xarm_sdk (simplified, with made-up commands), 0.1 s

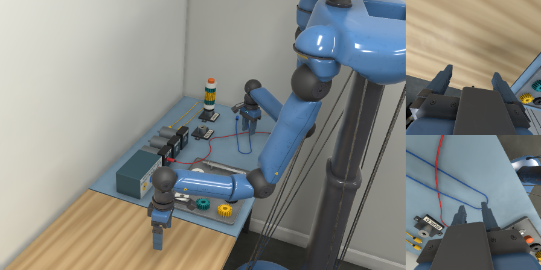R 266 -406 949, -3 -4 -100, -77 64 0, 38. L 455 404 981, 0 0 -100, 0 -100 0, 94. Base. Camera 181 1439 2012, 14 -84 -52, -98 -20 7
right.set_servo_cartesian([265.8, -406.1, 948.7, -179.9, -2.6, -129.8])
right.set_gripper_position(340)
left.set_servo_cartesian([454.9, 404.1, 981.4, 180.0, 0.0, 0.0])
left.set_gripper_position(850)
base.move(0.0, 0.0, 0.0)

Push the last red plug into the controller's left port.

right.set_servo_cartesian([261.6, -412.9, 948.5, -179.8, -2.6, -131.7])
left.set_servo_cartesian([455.0, 404.1, 981.3, 180.0, 0.0, 0.0])
base.move(0.0, 0.2, 0.0)
